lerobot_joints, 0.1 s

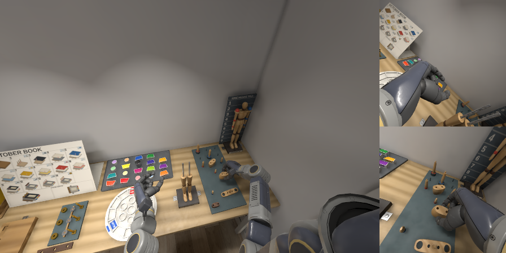R joints 9 8 25 74 34 -59 -35, 477 -297 874, 3 34 -94, 100 -8 0, 14, tips 15 26 124, 15 66 125, 6 44 69, -10 40 61, -21 40 55. L joints 10 -29 -33 111 -72 -22 138, 429 49 1077, 72 -61 -34, -65 -76 0, 17, tips 15 -24 124, 15 -69 126, 6 -43 75, -10 -40 66, -22 -39 60. Torso joints 768. Base. Camera 113 -19 1634, 71 -16 -69, -21 -98 0
{"right_j1.pos": 8.8, "right_j2.pos": 7.8, "right_j3.pos": 25.1, "right_j4.pos": 74.4, "right_j5.pos": 34.3, "right_j6.pos": -59.3, "right_j7.pos": -35.1, "right_grip.pos": 14, "right_thumb_x.pos": 14.9, "right_thumb_y.pos": 25.9, "right_thumb_z.pos": 124.0, "right_index_x.pos": 14.8, "right_index_y.pos": 65.6, "right_index_z.pos": 125.4, "right_middle_x.pos": 6.3, "right_middle_y.pos": 43.6, "right_middle_z.pos": 68.7, "right_ring_x.pos": -9.8, "right_ring_y.pos": 39.7, "right_ring_z.pos": 61.1, "right_little_x.pos": -20.7, "right_little_y.pos": 39.7, "right_little_z.pos": 54.7, "left_j1.pos": 9.6, "left_j2.pos": -29.4, "left_j3.pos": -32.8, "left_j4.pos": 111.4, "left_j5.pos": -72.4, "left_j6.pos": -22.3, "left_j7.pos": 137.8, "left_grip.pos": 17, "left_thumb_x.pos": 15.1, "left_thumb_y.pos": -24.4, "left_thumb_z.pos": 124.3, "left_index_x.pos": 15.4, "left_index_y.pos": -69.0, "left_index_z.pos": 125.6, "left_middle_x.pos": 6.4, "left_middle_y.pos": -43.4, "left_middle_z.pos": 74.7, "left_ring_x.pos": -9.7, "left_ring_y.pos": -40.5, "left_ring_z.pos": 66.3, "left_little_x.pos": -21.6, "left_little_y.pos": -39.0, "left_little_z.pos": 59.8, "t1.pos": 767.7, "forward.pos": 0.0, "left.pos": 0.0, "turn_left.pos": 0.0}

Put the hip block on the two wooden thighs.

{"right_j1.pos": 6.0, "right_j2.pos": 5.3, "right_j3.pos": 23.2, "right_j4.pos": 85.7, "right_j5.pos": 31.6, "right_j6.pos": -64.8, "right_j7.pos": -26.0, "right_grip.pos": 0, "right_thumb_x.pos": 16.9, "right_thumb_y.pos": 42.8, "right_thumb_z.pos": 120.1, "right_index_x.pos": 17.3, "right_index_y.pos": 48.3, "right_index_z.pos": 120.3, "right_middle_x.pos": 6.3, "right_middle_y.pos": 43.6, "right_middle_z.pos": 66.6, "right_ring_x.pos": -9.8, "right_ring_y.pos": 39.7, "right_ring_z.pos": 58.9, "right_little_x.pos": -20.7, "right_little_y.pos": 39.6, "right_little_z.pos": 52.9, "left_j1.pos": 9.6, "left_j2.pos": -29.4, "left_j3.pos": -32.8, "left_j4.pos": 111.4, "left_j5.pos": -72.3, "left_j6.pos": -22.3, "left_j7.pos": 137.8, "left_grip.pos": 18, "left_thumb_x.pos": 15.2, "left_thumb_y.pos": -24.4, "left_thumb_z.pos": 124.3, "left_index_x.pos": 15.3, "left_index_y.pos": -69.3, "left_index_z.pos": 125.7, "left_middle_x.pos": 6.4, "left_middle_y.pos": -43.4, "left_middle_z.pos": 74.8, "left_ring_x.pos": -9.8, "left_ring_y.pos": -40.5, "left_ring_z.pos": 66.4, "left_little_x.pos": -21.5, "left_little_y.pos": -39.0, "left_little_z.pos": 59.9, "t1.pos": 767.7, "forward.pos": -0.2, "left.pos": 0.0, "turn_left.pos": 0.0}
